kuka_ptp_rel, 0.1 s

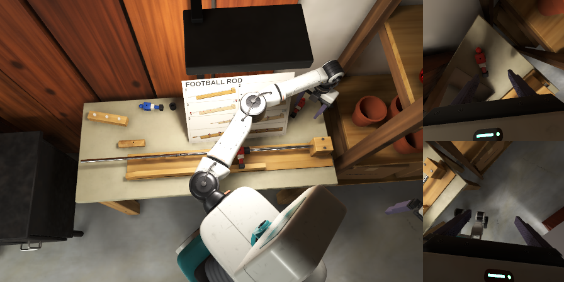R joints 149 43 -123 92 -50 100 -139, 414 -258 303, 0 0 -100, 0 -100 0, 128. L joints 93 20 -85 42 -90 100 32, 611 233 84, -8 -1 -100, 16 -99 0, 84. Torso joints 211. Base. Camera -57 92 1216, 23 25 -94, 74 -67 0

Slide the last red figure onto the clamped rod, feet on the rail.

L: PTP_REL {A1 -0.56, A2 -0.25, A3 -0.15, A4 -1.29, A5 -0.22, A6 -0.65, A7 -1.08}
